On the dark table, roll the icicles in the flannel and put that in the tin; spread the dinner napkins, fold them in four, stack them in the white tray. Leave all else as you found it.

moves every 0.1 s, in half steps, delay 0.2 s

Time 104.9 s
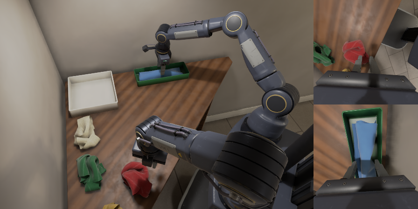C552 R512706474499600504473496596054e582619449 L501691332500600500597500475022e541582285

R507464492505500502500
R504478495
hold
hold
hold
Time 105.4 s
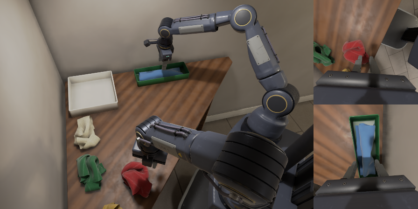C552 R513695472497599510473490596054e586611446 L501691332500600500597500475022e541582286

R502500499501500502540
R502500499503500501540
R502498499502500499540
R499498498500500500536
hold
R502498499
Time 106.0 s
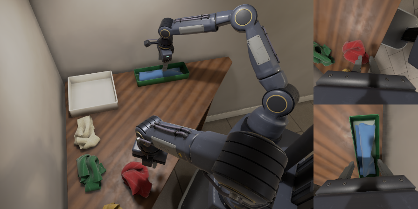C552 R513695472497599511473489596085e586611446 L501691332500600500597500475022e541582286

hold
hold
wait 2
R501506497
R503520496497500499500
R502534495495500498500
